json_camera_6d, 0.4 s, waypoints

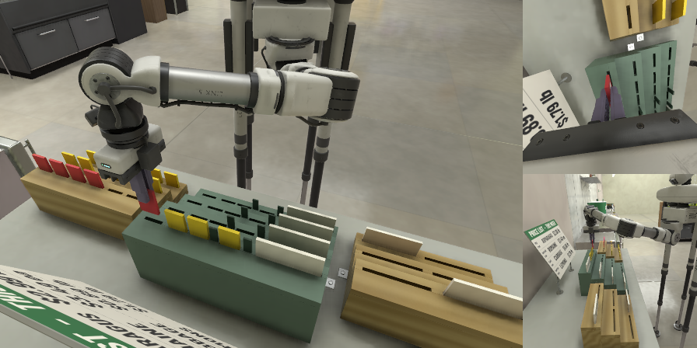R -215 36 570, -2 77 64, 35 -59 72, 5. Base. Camera 623, 1 -77 -64
{"arm": {"position": [-0.215, 0.036, 0.570], "rotation": [-0.935, -0.239, 0.261, 0.354, -0.594, 0.722], "gripper": 0.005}, "base": [0.000, 0.000, 0.000]}

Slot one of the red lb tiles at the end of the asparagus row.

{"arm": {"position": [-0.215, 0.047, 0.579], "rotation": [-0.935, -0.240, 0.261, 0.354, -0.593, 0.723], "gripper": 0.000}, "base": [0.000, 0.000, 0.000]}
